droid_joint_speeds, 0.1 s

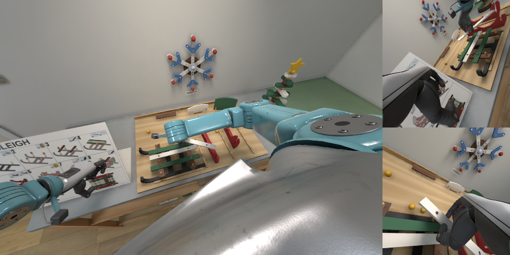R joints 49 38 -77 116 23 -109 118, 399 -204 118, -3 4 -100, 65 -76 -5, 9, tips 18 30 107, 18 63 108, 6 44 63. L joints 62 58 -83 122 50 -48 27, 398 157 166, 0 -1 -100, -70 71 0, 27, tips 16 -18 107, 16 -76 108, 6 -43 74. Torso joints 424. Base. Head -35 52. Camera 96 -43 653, 51 -35 -79, -57 -82 0

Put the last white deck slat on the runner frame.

[0.01, -0.23, -0.19, -0.04, -0.14, 0.24, -0.36, 1.00, 0.000, 0.000, 0.000, 0.000, 0.000, 0.000, 0.000, 0.000, 0.000, 0.00, 0.00, 0.00, 0.00, 0.00, 0.00, 0.00, 0.72, 0.000, 0.000, 0.000, 0.000, 0.000, 0.000, 0.000, 0.000, 0.000, 0.000, 0.000, 0.000, 0.00, 0.00, 0.00]
